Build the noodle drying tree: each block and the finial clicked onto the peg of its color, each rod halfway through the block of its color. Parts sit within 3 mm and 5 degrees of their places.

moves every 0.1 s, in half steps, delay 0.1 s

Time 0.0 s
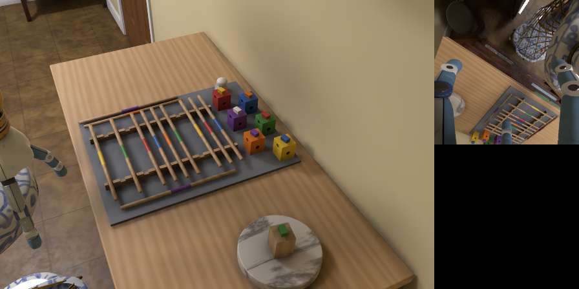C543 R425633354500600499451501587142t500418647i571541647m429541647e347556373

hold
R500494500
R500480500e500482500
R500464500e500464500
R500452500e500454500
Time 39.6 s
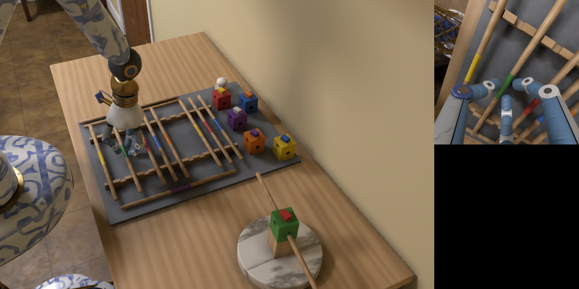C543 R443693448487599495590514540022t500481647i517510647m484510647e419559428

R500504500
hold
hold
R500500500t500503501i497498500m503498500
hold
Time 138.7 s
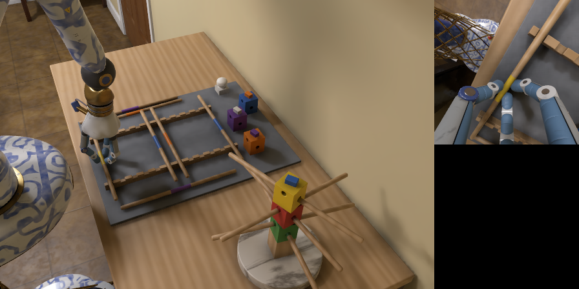C543 R429695442487599494591514540013t500486648i514508646m488508646e417556425

R500496500t500502499i500499500m498499501
R500484500t500501499m499499500
R500470500
R501458498t500502499i500499500m500499500
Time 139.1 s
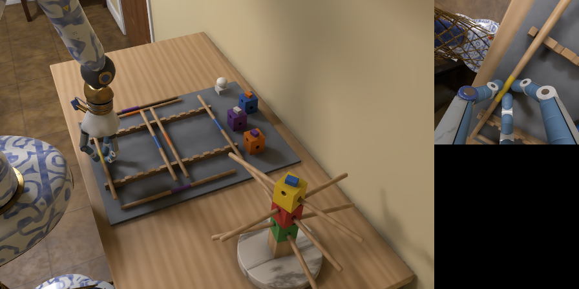C543 R429692442487599495591514540014t500485648i513509647m487509646e416555424

R504452493
R516444482
R531436467
R550430446
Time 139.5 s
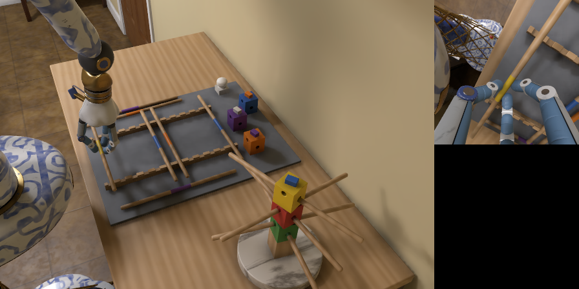C543 R431682439487599495591514540015t500485648i514509647m487509647e410549417

R563428429
R571432415
R573440409
R577448404
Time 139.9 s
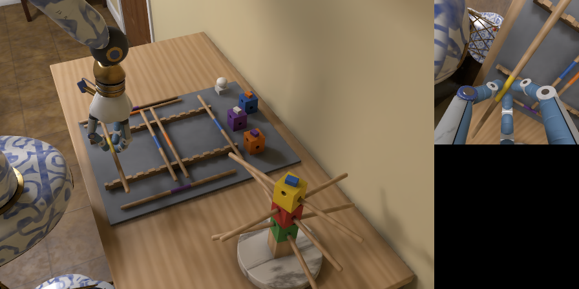C543 R444667424487599495591514540015t500485648i514509647m487509647e405544404

R575454401498496499500
R574460399499478496500
R572464400498458493500
R565470407497444491500
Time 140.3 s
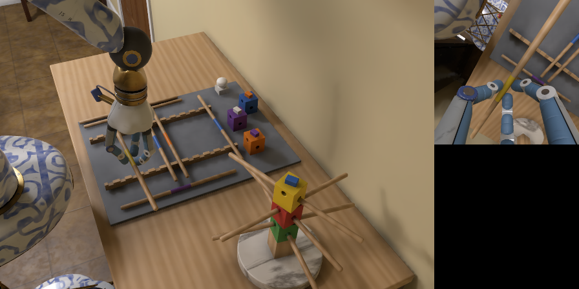C543 R459658403489599494586512549015t500485648i514509647m487509647e405543397

R559476415495436490500
R552480424492432491500
R546482428490432493500
R543484432490432493500
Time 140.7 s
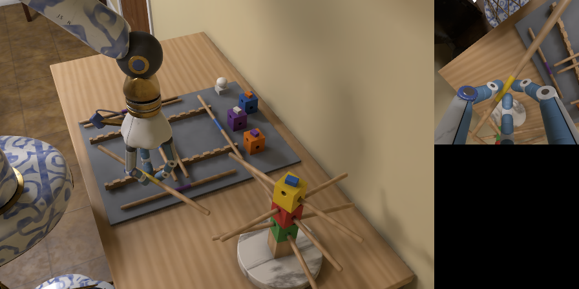C543 R471652386499599488557510582015t500485648i514509647m487509647e405543393

R543486433489432495500
R541486433487434496500
R540488435485434495500
R541488433482434497500
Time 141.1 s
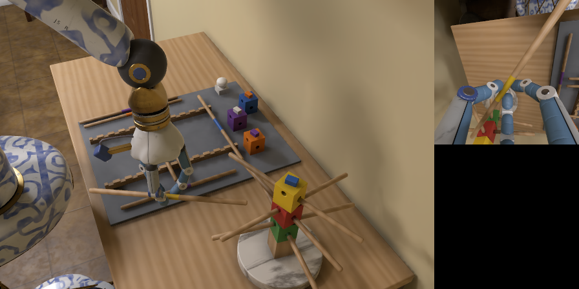C543 R480649371509598482513516598015t500485648i514509647m487509647e406543390

R540490430482436497500
R540492429480436498500
R541490425479436500500
R543490419477438501500
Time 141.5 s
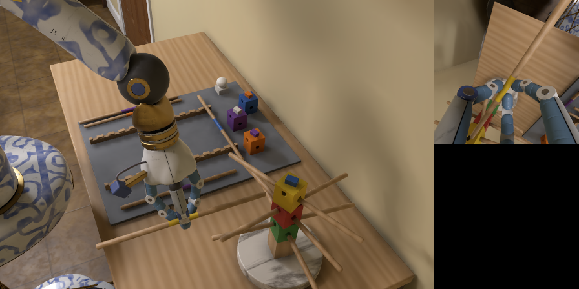C543 R489647356520595476468529590015t500485648i514509647m487509647e409544387

R546492416477444501500
R541496425481454501500
R535498439485468500500e527510485
R528500471492482500500e522508496
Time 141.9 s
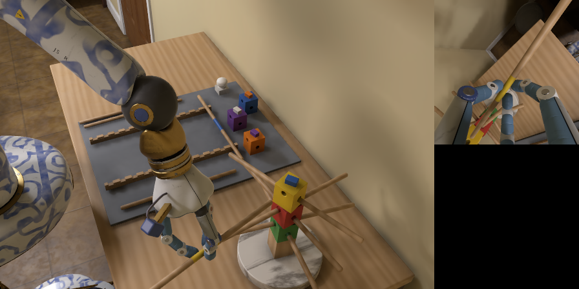C543 R497646340527592472438539568015t500485648i514509647m487509647e414546383

R524498497496492499500
R513500506
hold
hold
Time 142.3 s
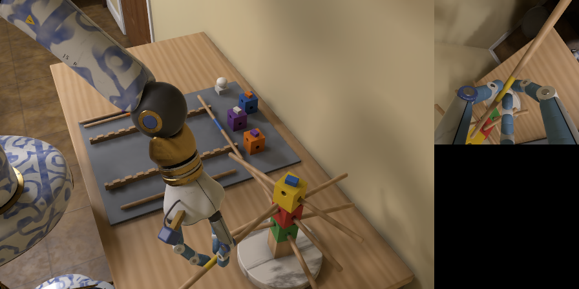C543 R501645338529591471434541563015t500485648i514509647m487509647e418547382

hold
R505496510
R511494520500498500500
R512494522
R511496518
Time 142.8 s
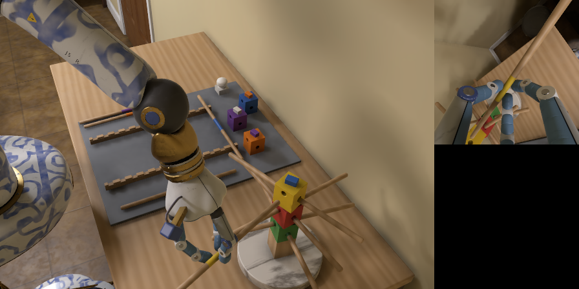C543 R502645340529591471434541563015t500485648i514509647m487509647e418547383

R509500513
R507502511
R508504509
R508504507
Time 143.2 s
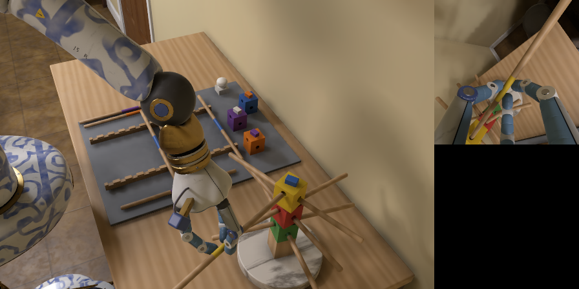C543 R504645343529591471434541563015t500485648i514509647m487509647e419547384

R507502506
R505500506
R503500503
hold
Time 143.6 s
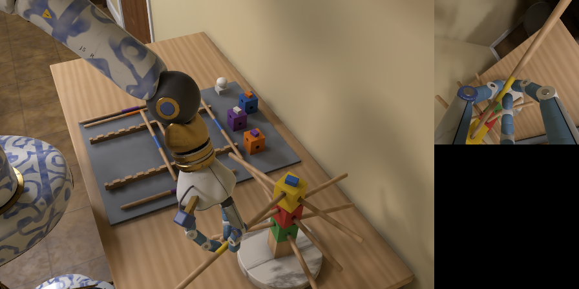C543 R506645345529591471434541563015t500485648i514509647m487509647e420548384

hold
hold
R499498502
R505498506
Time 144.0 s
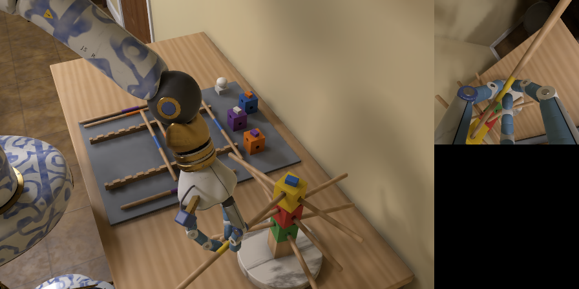C543 R506645345529591471434541563015t500485648i514509647m487509647e420548384

R509498511
R516498517
R521498521
R529498529
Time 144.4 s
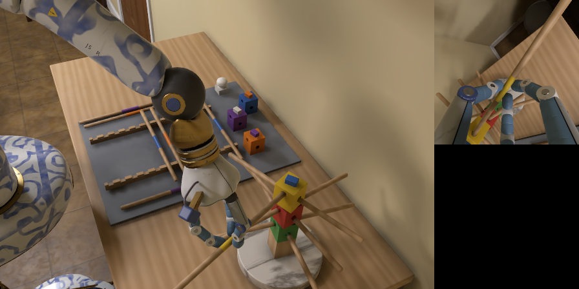C543 R508645347529591471434541563015t500485648i514509647m487509647e421548385

R533500535499500502500
R538500541
R538500541
R535500538
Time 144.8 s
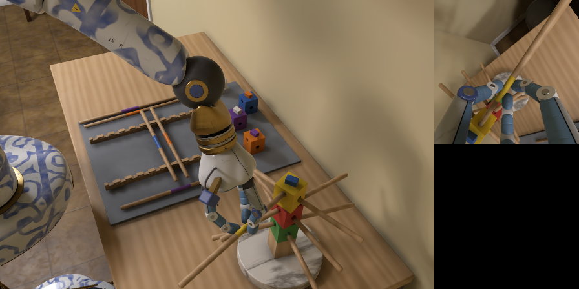C543 R515645354528591471433540563015t500485648i514509647m487509647e426551388

R527500529
R518500518
hold
hold
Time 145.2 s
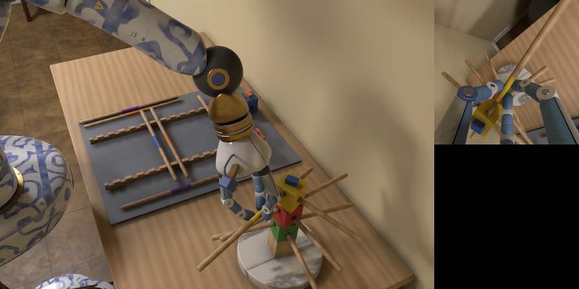C543 R520645360528591471433540563015t500485648i514509647m487509647e429553390

hold
hold
Rt500502499i500499500m500499500
Rt500501500
Rt500499500i501500500m499500500
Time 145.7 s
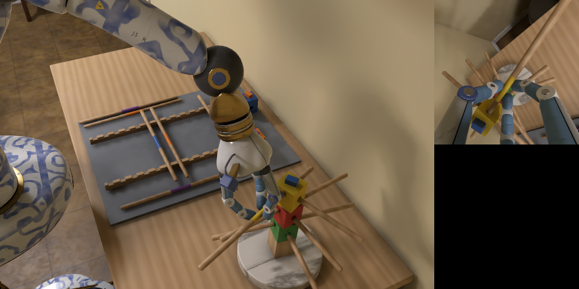C543 R521645360529591471433541563015t500485648i514509647m487509647e429553390

R497500497t500498500i501501500m499501500
R482502484t500498500i502501500m498501500
R467502465t500497500i503502500m497502500
R450504445501500498500t500496500i503501500m497501500
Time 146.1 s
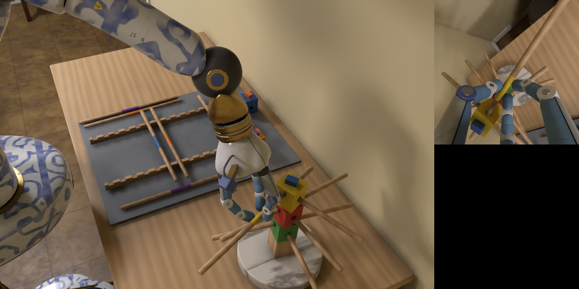C543 R519645359529591471433541563017t500483648i515509647m487509647e429553389

R442504437t500497499i501500500m498500500
R449504447t500499499
R467502465
R484502483
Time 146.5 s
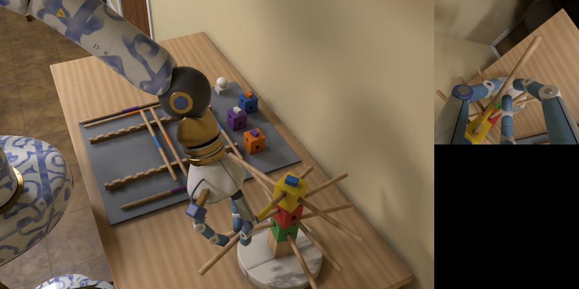C543 R508646347530591472434541563023t500480647i517510647m484510647e422549385

hold
R499500498
hold
R500500500t500503501i497498500m503498500
hold
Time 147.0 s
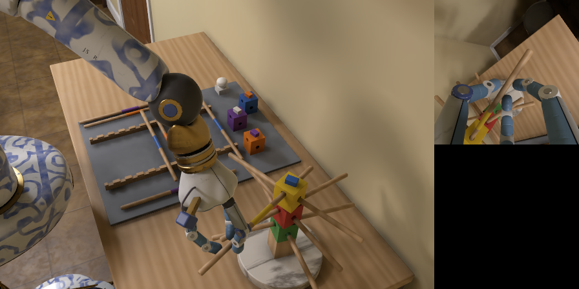C543 R506646345529591471434541563022t500480647i516510647m484510647e420548384

Rt500503501
Rt500505499
Rt500505499
Rt500507498
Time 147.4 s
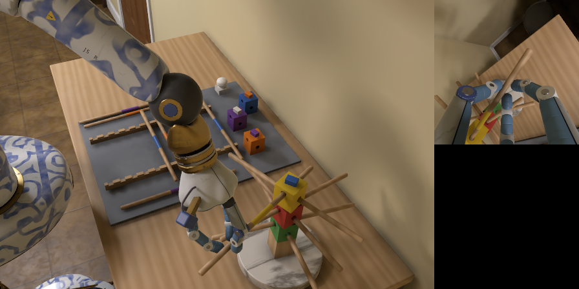C543 R506646345529591471434541563016t500484648i514509647m486508647e421548384

Rt500507498i499498500m500498500
Rt500508497i499497499
Rt500509496i499495498m500496499
Ri500494498m501494498
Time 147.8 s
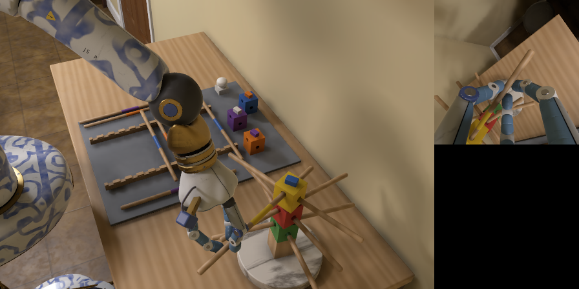C543 R506646345529591471434541563014t500487647i513509647m486509647e421548384

Rt500509495i499494498
Rm502494498
hold
R500498500t500501500i500498500m500499500
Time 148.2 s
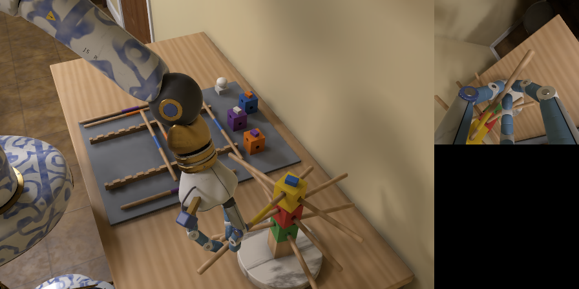C543 R506646345529591471434541563014t500488647i513509647m487509647e421548384

R500494500i500499500
R499490502t500501500
R505490506t500502499m500499500
R511496512
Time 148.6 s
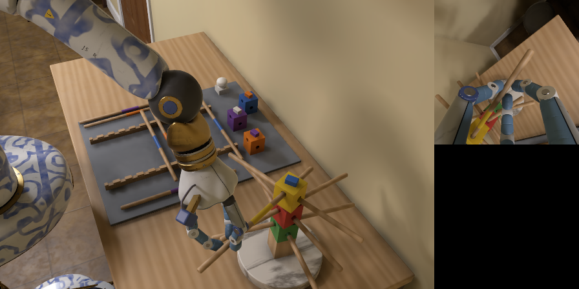C543 R506645345529591471434541563015t500486648i514509647m486509647e420548384

R521500521
R527500529
R533500535
R535500538
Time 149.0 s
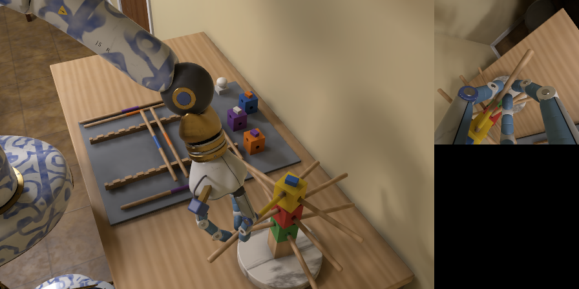C543 R511645350529591471434541563015t500486648i514509647m486509647e422549385

R537500538
R535500538
R530500532
R522500523
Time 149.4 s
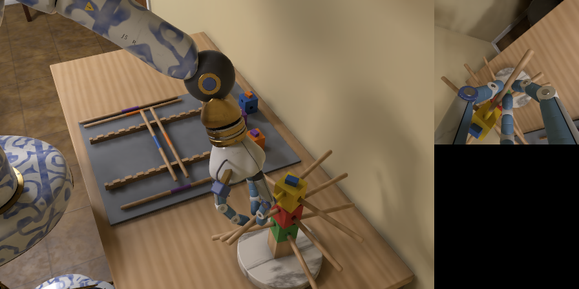C543 R519645358529591471434541563015t500486648i514509647m486509647e427552388

R513498512
R505500506501500498500
hold
hold
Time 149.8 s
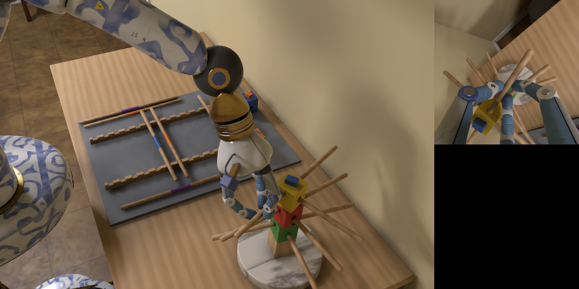C543 R521645360530591471434541563015t500486648i514509647m486509647e429553389

Rt500502499m500499500
Rt500501500i500499500
Rt500499500i501500500m499500500
Rt500498500i501501500m499501500
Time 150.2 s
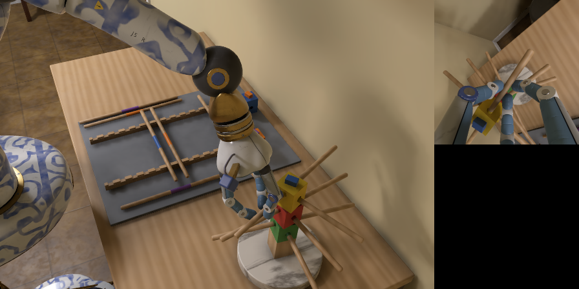C543 R521645360530591471434541563016t500486648i514509647m486510647e429553389

Rt500498500i502501500m498501500
Rt500497500i503502500m497502500
Rt500495500i503502500m497501500
Rt500497499i501500500m499500500
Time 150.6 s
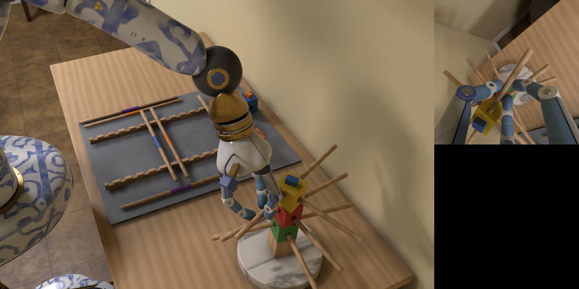C543 R521645360530591471434541563021t500483648i516511647m484511647e429553389

Ri500499500
R500498500m500499500
R497486503
R491468510
R485456531504512499500
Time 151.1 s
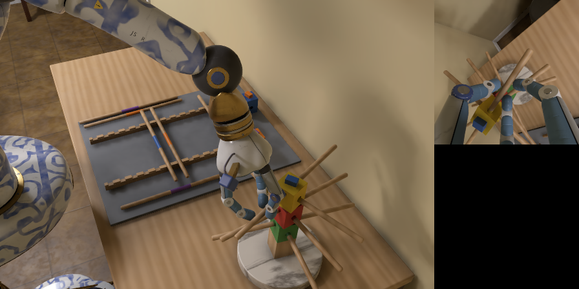C543 R521644361530591471434541563023t500480647i516510647m483510647e429553389

R484456560513528498500
R491468587520542496500
R497484601525552495500e503504540
R500500604526560495500
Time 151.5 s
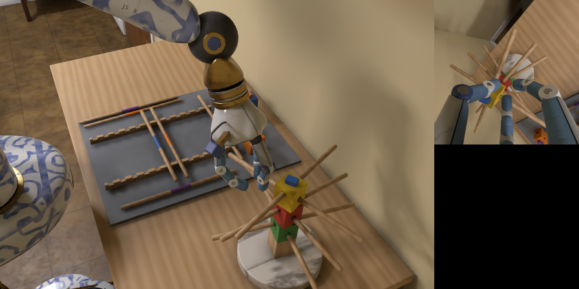C543 R518636372527593474447537576023t500480647i516510647m483510647e424550393

R503508601525562495500
R506514592525562495500
R506514585525562495500
R505516581523564494500
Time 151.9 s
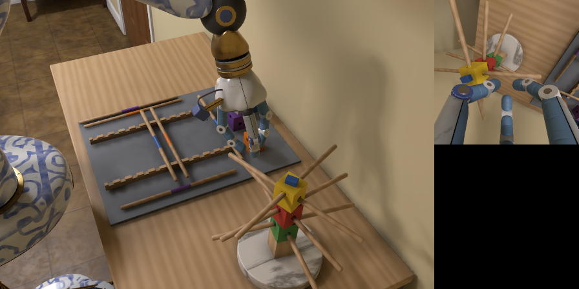C543 R518637393521596480487523596023t500480647i516510647m483510647e427553401

R506516579521564494500
R506518577521564494500
R505518575521562494500
R505518573521564494500
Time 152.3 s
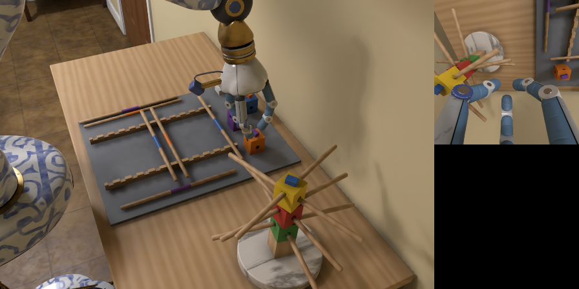C543 R520640410518597486533507594023t500480647i516510647m483510647e430557409

R505518573521564494500
R506520571519564493500
R504520570519564493500
R506520571519564491500
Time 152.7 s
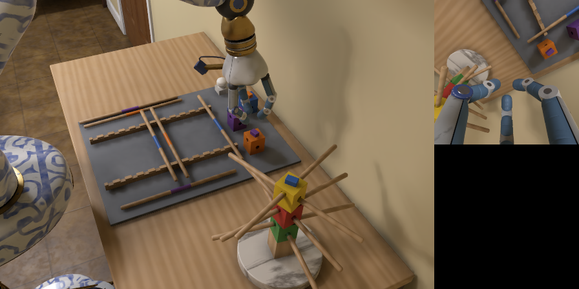C543 R521645425518598491571493570023t500480647i516510647m483510647e432561416

R506520571519564491500
R507522569519564491500
R506522571519562491500
R506524571519562491500
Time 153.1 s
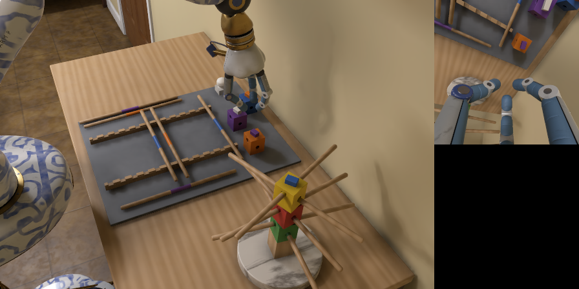C543 R522649440521598496594481528023t500480647i516510647m483510647e433566424

R505524573519564491500e493532550
R505526575520564489500
R504528576522562490500
R506530577522562490500
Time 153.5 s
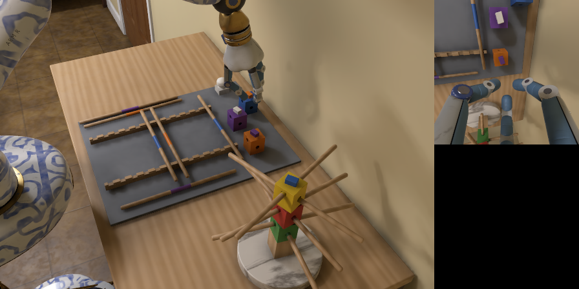C543 R524654456526597498595474481023t500480647i516510647m483510647e432572434

R507534581522562488500
R508540586523562486500
R507544590525562487500
R507550588525556487500
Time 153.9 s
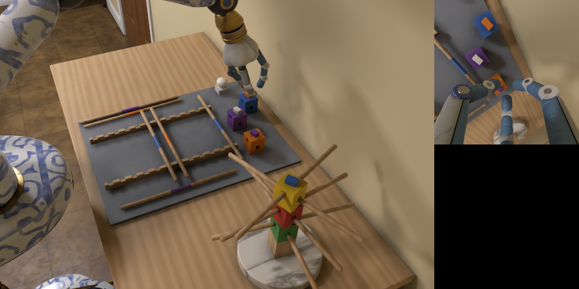C543 R525661473534594500574474438023t500480647i516510647m483510647e430582444

R508556584522550488500
R506552562517538491500
R504544537512524493500
R502526515508512494500
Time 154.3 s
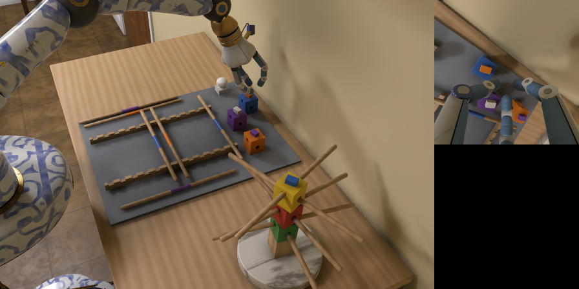C543 R527672490541591501545480413023t500480647i516510647m483510647e430597453

R499512504
R500502500
hold
Rt500498500i499499500
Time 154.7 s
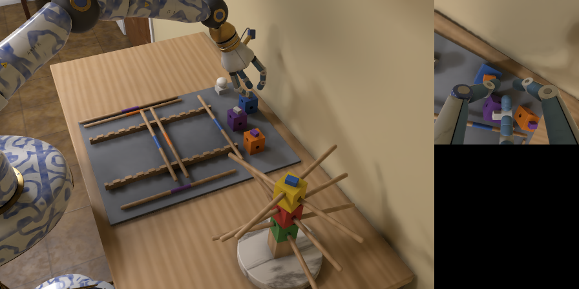C543 R527676492544590502540482410023t500480647i516510647m483510647e429600454

Rt500496499i497498501m503498501
Rt500492501i497498500m503498500
Rt500491501i497498500m503498500
Rt500490502i497498500m504498500
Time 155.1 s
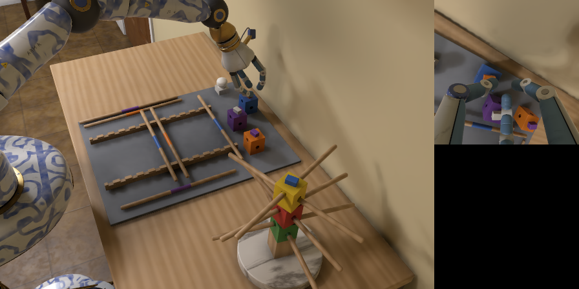C543 R527676492544590502540482410023t500475647i514509647m485509648e430600454

Rt500491501i497498500m503498500
Rt500491501i497498500m504497500
Rt500492500i496497499m504497499
Rt500492500i497498499
